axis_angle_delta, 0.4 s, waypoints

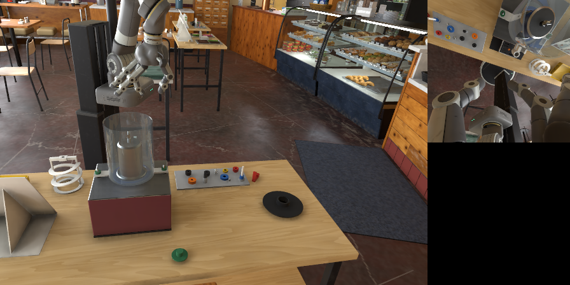R 366 -377 425, -13 11 -99, -75 -66 3, 48, tips 0 -41 176, 30 125 157, 0 29 178, -30 124 157. Base. Camera 800 -1384 787, -16 87 -47, 97 21 6

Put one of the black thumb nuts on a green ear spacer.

position: 6.3 7.5 -6.2; rotation: 0.01 0.01 1.00 31.6; gripper: 3.7; thumb: 0.0 0.7 0.0; index: 0.0 0.0 0.1; middle: 0.0 -0.2 0.0; ring: 0.0 0.1 0.0
base: 0.1 0.0 0.0
